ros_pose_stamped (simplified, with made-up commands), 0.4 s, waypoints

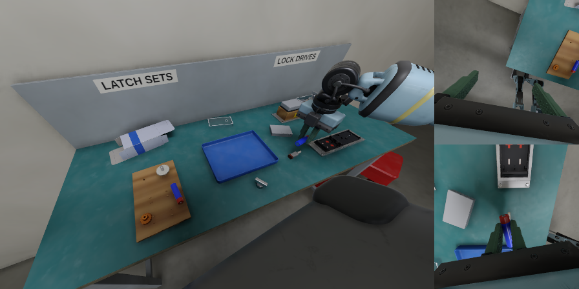R 393 -491 77, 0 -1 -100, -99 -11 0, 17. L 403 338 274, 0 0 -100, 0 -100 0, 110. Base. Head -28 46. Camera 205 -37 431, 62 -32 -72, -46 -89 0
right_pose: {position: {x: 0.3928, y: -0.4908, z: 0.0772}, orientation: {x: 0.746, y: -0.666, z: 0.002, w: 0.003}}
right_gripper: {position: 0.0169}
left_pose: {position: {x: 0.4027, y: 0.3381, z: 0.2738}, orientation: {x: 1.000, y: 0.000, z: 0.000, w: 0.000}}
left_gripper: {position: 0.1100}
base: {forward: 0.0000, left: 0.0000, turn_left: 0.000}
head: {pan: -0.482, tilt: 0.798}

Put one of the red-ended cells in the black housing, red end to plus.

right_pose: {position: {x: 0.3704, y: -0.6059, z: 0.0765}, orientation: {x: 0.665, y: -0.747, z: 0.006, w: 0.006}}
right_gripper: {position: 0.0089}
left_pose: {position: {x: 0.4029, y: 0.3381, z: 0.2739}, orientation: {x: 1.000, y: 0.000, z: 0.000, w: 0.000}}
base: {forward: -0.0001, left: -0.0001, turn_left: 0.000}
